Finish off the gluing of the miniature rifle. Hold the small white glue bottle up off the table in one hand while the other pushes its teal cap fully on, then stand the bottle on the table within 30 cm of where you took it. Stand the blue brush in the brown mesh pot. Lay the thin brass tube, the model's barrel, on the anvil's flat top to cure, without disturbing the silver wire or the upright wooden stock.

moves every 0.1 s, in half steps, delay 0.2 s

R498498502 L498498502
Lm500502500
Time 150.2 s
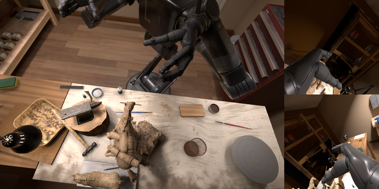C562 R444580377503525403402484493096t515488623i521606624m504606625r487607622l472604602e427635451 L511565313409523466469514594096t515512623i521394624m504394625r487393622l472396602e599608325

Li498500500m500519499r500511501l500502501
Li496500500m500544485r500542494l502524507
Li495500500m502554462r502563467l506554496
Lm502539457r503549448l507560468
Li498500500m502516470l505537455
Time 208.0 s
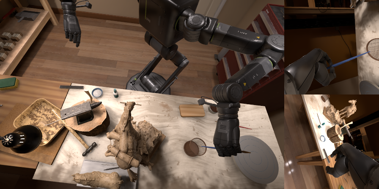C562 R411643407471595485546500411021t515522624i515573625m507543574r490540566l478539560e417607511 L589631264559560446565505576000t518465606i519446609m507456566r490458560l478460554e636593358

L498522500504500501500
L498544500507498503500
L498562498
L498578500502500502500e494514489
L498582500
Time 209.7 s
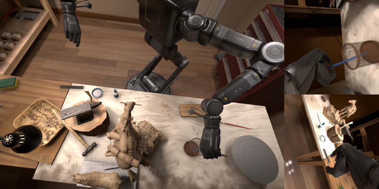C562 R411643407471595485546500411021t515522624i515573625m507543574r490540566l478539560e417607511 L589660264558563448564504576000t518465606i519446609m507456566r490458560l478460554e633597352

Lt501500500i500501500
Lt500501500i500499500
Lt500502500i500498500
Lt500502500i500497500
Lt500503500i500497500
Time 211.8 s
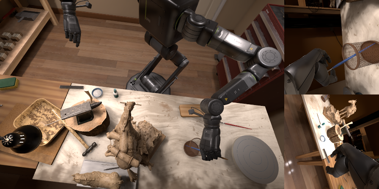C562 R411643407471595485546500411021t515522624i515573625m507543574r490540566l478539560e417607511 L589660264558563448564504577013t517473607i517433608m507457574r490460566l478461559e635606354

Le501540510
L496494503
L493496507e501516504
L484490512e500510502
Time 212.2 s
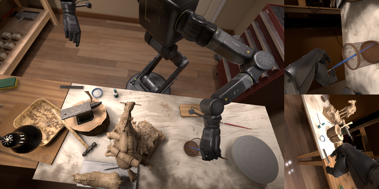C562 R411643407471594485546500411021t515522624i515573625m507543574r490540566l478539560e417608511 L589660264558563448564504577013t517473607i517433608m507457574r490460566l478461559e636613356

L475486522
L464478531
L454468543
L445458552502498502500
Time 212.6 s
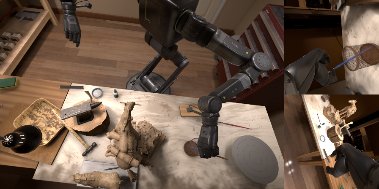C562 R411643407471595485546500411021t515522624i515573625m507543574r490540566l478539560e417608511 L586659267558563448564504576013t517473607i517433608m507457574r490460566l478461559e636616357

L438446561503496506500
L433434568505494509500e480498473
L436426574506492513500
L436420576508490517500
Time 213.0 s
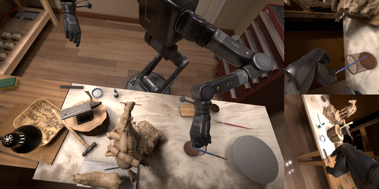C562 R411643407471595485546500411021t515522624i515573625m507543574r490540566l478539560e417608510 L575650277557565450563505577013t517473607i517433608m507457574r490460566l478461559e634614354

L438420577511488521500
L438420577511488523500
L440420577511488523500
L440420577511486521500
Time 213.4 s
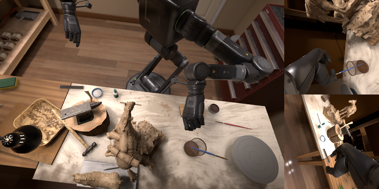C562 R411643407471595485546500411021t515522624i515573625m507543574r490540566l478539560e417608510 L563636292551575457557508582013t517473607i517433608m507457574r490460566l478461559e629613347

L440418577511486521500
L445428568511488519500
L459448550508492515500
Re498500500 L473468534505494509500e473454484
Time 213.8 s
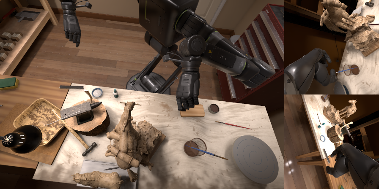C562 R411643407471595485546500411021t515522624i515573625m507543574r490540566l478539560e417608510 L551621307543584466549510587013t517473607i517433608m507457574r490460566l478461559e619605337

L481476525503496508500e486450498
L483474525503494508500e486448498
L480470527505494509500e484448498
L472476530506494511500
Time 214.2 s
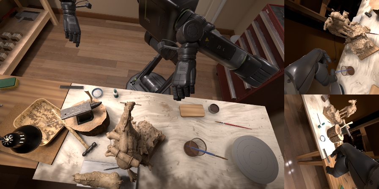C562 R411644407471595485546500411021t515522624i515573625m507543574r490540566l478539560e417608510 L546616314538587470546510588013t517473607i517433608m507457574r490460566l478461559e612597332

L457490538508492515500
L443510542509490519500
L434542536509488521500
L431572528509488523500
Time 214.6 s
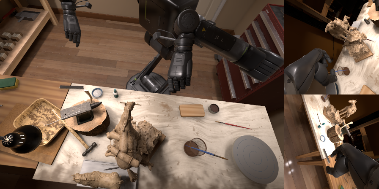C562 R411643407471595485546500411021t515522624i515573625m507543574r490540566l478539560e417608510 L539612320532592476540510591013t517473607i517433608m507457574r490460566l478461559e608587331

L430592522511488523500
L430596520511488523500e440488478
L430598520511488523500e434492477
L432596520510488525500e428498480
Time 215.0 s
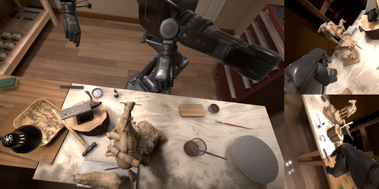C562 R411644407471595485546500411021t515522624i515573625m507543574r490540566l478539560e417608510 L525627326520597484531509595013t517473607i517433608m507457574r490460566l478461559e598581328

L430598520510488525500
L430598520510488525500
L432598520511488523500
L434598519511488523500
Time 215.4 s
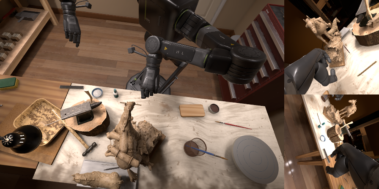C562 R411644407471595485546500411021t515522624i515573625m507543574r490540566l478539560e417608510 L511646330506599491522507597013t517473607i517433608m507457574r490460566l478461559e583580323

L434596519509488523500e415540488
L438594519509488523500e426556488
L446592516507490519500e442570490
Re500496502 L461586512506492515500
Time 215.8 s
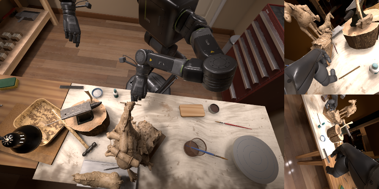C562 R411644407471595485546500411021t515522624i515573625m507543574r490540566l478539560e417608510 L497666334492600498513503599013t517473607i517433608m507457574r490460566l478461559e567587320

L477574507503496510500e471562498
L488556504e486554500
L496540503e498546498
L500522500500500502500e502528500
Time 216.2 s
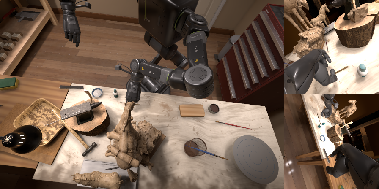C562 R411644407471595485546500411021t515522624i515573625m507543574r490540566l478539560e417607511 L489682336484599501509500600013t517473607i517433608m507457574r490460566l478461559e557600319

L502508500e506514499
hold
L502498502
hold
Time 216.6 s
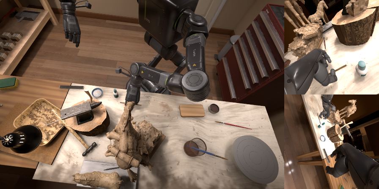C562 R411644407471595485546500411021t515522624i515573625m507543574r490540566l478539560e417608511 L489687336483598502509500600013t517473607i517433608m507457574r490460566l478461559e556606319

hold
hold
L504498499
L506498499
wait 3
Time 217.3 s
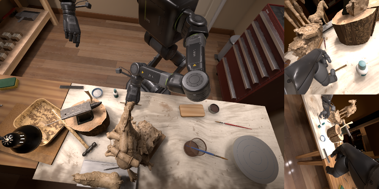C562 R411644407471595485546500411021t515522624i515573625m507543574r490540566l478539560e417608511 L489687336483598502509500600013t517473607i517433608m507457574r490460566l478461559e557607318

L502508502t500497500i500503500
L505520503t500498499i500502499
L507536505t500498500i500502500
L505542505t500500499i500501500
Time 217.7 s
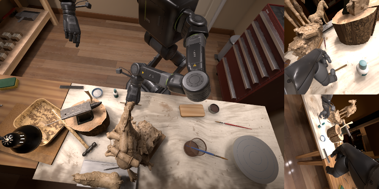C562 R411644407471595485546500411021t515522624i515573625m507543574r490540566l478539560e417608511 L489688336483598502509500600010t517471607i517435608m507457574r490460566l478461559e557607318

L505540503t500498499i500503499m500500498r500500498l501499499
L502532502t500501500i500501500m499500500r500500501l501500500
L502520502t500498500i500502500m500500499r500500499e502522502
L502510500t500500501i500500501m500500501r500500501l500500501e508520501
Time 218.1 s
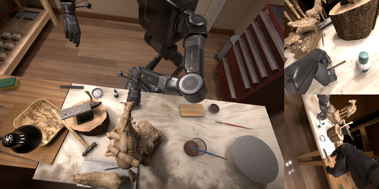C562 R411644407471595485546500411021t515522624i515573625m507543574r490540566l478539560e417608511 L490696337483599502509500600008t517470605i518437607m507457573r490460565l479461559e556612319

L502504500e508514501
Li500499501
R502498500
Lt500501501
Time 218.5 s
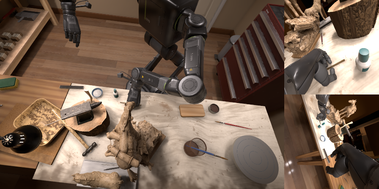C562 R411643407471595485546500411021t515522624i515573625m507543574r490540566l478539560e417608511 L490697337482598502509500600007t517469606i518437607m506457574r490460566l479461560e556615319

hold
L502502500t500496501i500504501
hold
L504500499i500505500
Lt500497500i501505500
Li501505500
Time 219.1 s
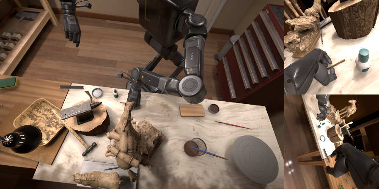C562 R411644407471595485546500411021t515522624i515573625m507543574r490540566l478539560e417607511 L490697337482598502509500600003t517467606i518440608m506457574r490460566l479461560e557615319

Lt500498500i501505500
Lt500498500i500505500
L502498502t500498500
L502500502t500500499i500501499
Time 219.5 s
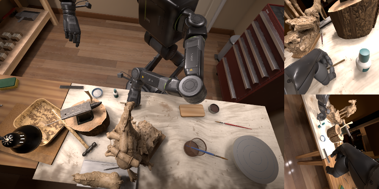C562 R411644407471595485546500411021t515522624i515573625m507543574r490540566l478539560e417607511 L490697337483598502509500600000t518464606i519446608m506457574r490460566l479461560e557615319

Lt501498498i501503498m500500498r500500498l500500498
Lm500500497r500500497l501500497
Lt500496498i500504498m500500497r500500497
Lm500500497r500500497l501499497
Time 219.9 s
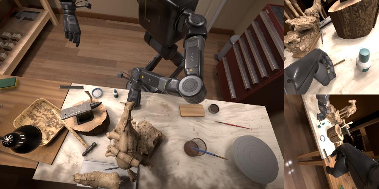C562 R411644407471595485546500411021t515522624i515573625m507543574r490540566l478539560e417607511 L490697337483598502509500600000t518464606i519447608m506457573r490460566l479461559e557615319

Lm500500497r500500497
Lt500497499i500502499m500500497r500500497l500500498
Lt500498500i500501500m500500497r500499498l500500498
L502496500m500499499
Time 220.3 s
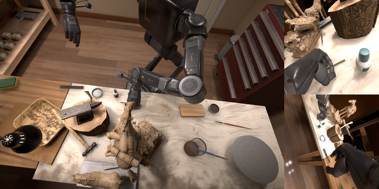C562 R411644407471595485546500411021t515522624i515573625m507543574r490540566l478539560e417607511 L490697337483598502509500600000t518463606i519448607m506457569r490460562l479460555e557615319

L502492500l500499500
L502484500t500498499l500500501
L500474500
L500456500
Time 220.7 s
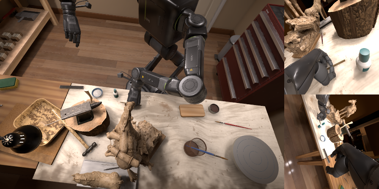C562 R411644407471595485546500411021t515522624i515573625m507543574r490540566l478539560e417607511 L490697337483599502509500600000t518463606i519448608m507456567r490459560l479460554e557615319

L500440500
L494420501e508458497
L484410502498498500500e492450499
L464404503496492501500
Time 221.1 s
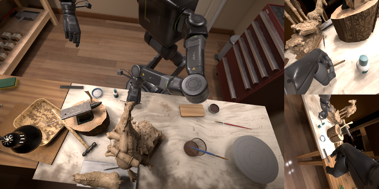C562 R411644407471595485546500411021t515522624i515573625m507543574r490540566l478539560e417607511 L490690337483598502509500600000t518463606i519448608m507456567r490459560l478460555e559612319

L446410506496490499500
L426410504494486499500
L414412506494484499500e412456523
L408412505494482499500e404458532
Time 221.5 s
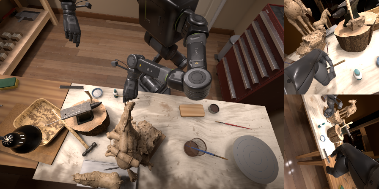C562 R411644407471595485546500411021t515522624i515573625m507543574r490540566l478539560e417608511 L484672337483598499505502600000t518463606i519448608m507456567r490459560l478460555e554603319

L408412507494482499500e408454537
L410414507492482499500e413454543
Re500496500 L410412507492482501500e413438555
L410414505492482499500e416426566
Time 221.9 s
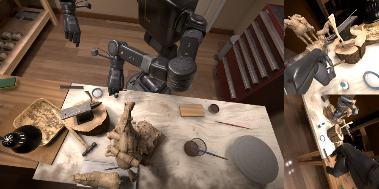C562 R411644407471595485546500411021t515522624i515573625m507543574r490540566l478539560e417608511 L466656337484599493493506600000t518463606i519448608m507456567r490459560l478460555e537595324

L409412503492482499500e422428574
L409412503492482501500e422448578
L411414500492482501500e424470579
L421426485492482501500e432486574
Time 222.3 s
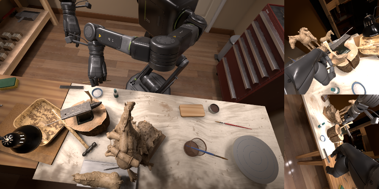C562 R411644407471595485546500411021t515522624i515573625m507543574r490540566l478539560e417607511 L448639338487598486481511598000t518463606i519448608m507456567r490459560l478460555e520582336

L434436465492482501500e443496567
L454452434492482501500t500497498i500502499m500500501r500499501e455506551
L471470409492482501500t500496498i500503499r500499500e464526533
L487486391492484501500m500500499r500499499l500499499e474546514
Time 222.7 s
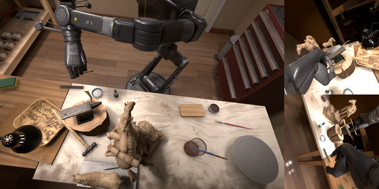C562 R411644407471595485546500411021t515522624i515573625m507543574r490540566l478539560e417607511 L432624336489597480470516594000t518463606i519448608m507456567r490459560l478460555e507578351

L498500387494486501500m500500498e478556505
L509518396494490501500t501495498i501503499r500500498l500499498e486552500
L516532413496492501500m500500498
L516542439t501495497r500499499
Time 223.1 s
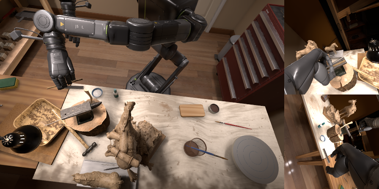C562 R411644407471595485546500411021t515522624i515573625m507543574r490540566l478539560e417607511 L428621317491597475460519589000t517463606i519448608m507456566r490458559l478459554e501584355

L515546462t500496497
L510540482t500497498i500502499m500500501r500500501l501500501
L507528493m500500502l501501501
L504512499498500500500r500501502l501501501
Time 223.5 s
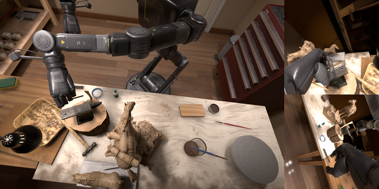C562 R411644407471595485546500411021t515522624i515573625m507543574r490540566l478539560e417607511 L430628304493596474456520588000t518463607i520448608m507456565r490457558l478459553e501591353

L504504499m500500502l500501501
hold
hold
hold
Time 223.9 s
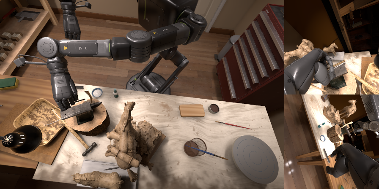C562 R411644407471595485546500411021t515522624i515573625m507543574r490540566l478539560e417607511 L430632303492596473457521588000t517463607i519448608m507456567r490459560l479460554e502593352

hold
hold
L506496499
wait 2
L504498501
hold
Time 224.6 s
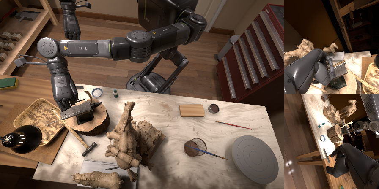C562 R411644407471595485546500411021t515522624i515573625m507543574r490540566l478539560e417607511 L431632303493596473457521587000t517463607i519448608m507456568r490459560l478460554e502593351

hold
L504504499
L504510499
L504520499
L504526499
L504532499
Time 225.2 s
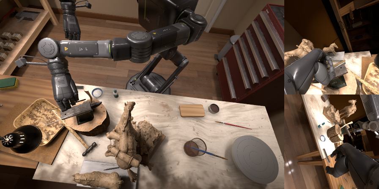C562 R411644407471595485546500411021t515522624i515573625m507543574r490540566l478539560e417607511 L431633303493596473457521588000t517463607i519448608m507456568r490459560l478460554e502594351

L502534500502500502500
L502530500
L504524499
L504518499
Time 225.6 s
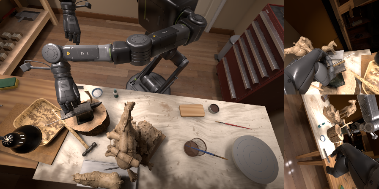C562 R411644407471595485546500411021t515522624i515573625m507543574r490540566l478539560e417607511 L431639303492596473457521588000t517463607i519448608m507456568r490459560l478460554e502597350

L504514499
L504508499
L504504501
hold
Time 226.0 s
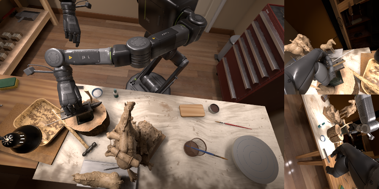C562 R411644407471595485546500411021t515522624i515573625m507543574r490540566l478539560e417607511 L430644303492596474456520588000t517463607i519448608m507456568r490459560l478460554e502599350

hold
Lt500499499i500501500
Lt500500501i500501500
Lt500501500i500499500
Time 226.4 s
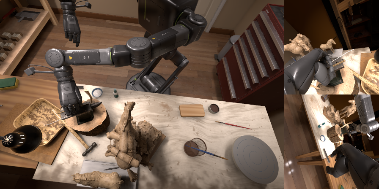C562 R411644407471595485546500411021t515522624i515573625m507543574r490540566l478539560e417607511 L430644303492596474456520588000t518463606i519448608m507456568r490459560l478460554e502600350

Lt500502500i500498500
Lt500503500i500497500
Lt500505501i500497500
Lt500509503i499493500m500500503r500500502l500500502
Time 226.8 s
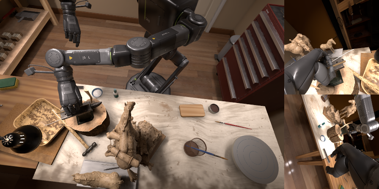C562 R411644407471595485546500411021t515522624i515573625m507543574r490540566l478539560e417607511 L431644303492596474456520588000t518463606i519447608m507456568r490459560l478460554e502600350

Lt500510504m500500504l501501503
Lt499509502m500500505r500500503
Lt499508502l500501502
Lr500500502l500500502
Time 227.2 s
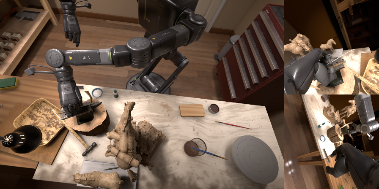C562 R411644407471595485546500411021t515522624i515573625m507543574r490540566l478539560e417607511 L431644303492596474456520588004t518467606i519440608m507456570r490459562l479460556e502600350

L502502500m500500501r499500502
Ll500500502
L502498500r500501501l500500501
Lt499502502r500501501
L502496500
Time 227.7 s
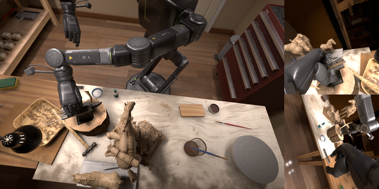C562 R411644407471595485546500411021t515522624i515573625m507543574r490540566l478539560e417607511 L431644303492596474456520588010t517472606i518439608m507456574r490459565l478461559e502600350

L504490499t500501501
L504480499t501500500
L504466501t500498500
L507454505t500495499
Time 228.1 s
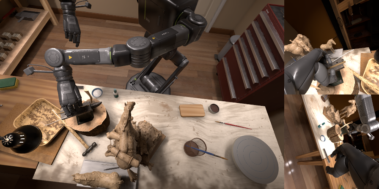C562 R411644407471595485546500411021t515522624i515573625m507543574r490540566l478539560e417607511 L430643303492596474457520588011t517473607i518439608m507456574r490460566l478461560e502599350

L510448515
L518442526e513458490
L524442539
L532442552t500499500
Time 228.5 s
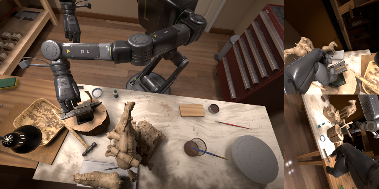C562 R411644407471595485546500411021t515522624i515573625m507543574r490540566l478539560e417607511 L431635304492596474456520588006t517469606i518439608m507456574r490460566l478461560e503595349

L540450565
L547454572e529462480
L551464576e531448488
L555472573e531440494
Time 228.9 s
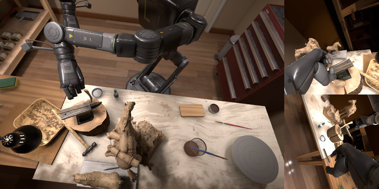C562 R411644407471595485546500411021t515522624i515573625m507543574r490540566l478539560e417607511 L437624315492596474457520588005t517468606i518439608m507456574r490460566l478461560e508587345

L555482563e530442498
L552488551e528452498
L542496539e517462504
L530498526e511474505
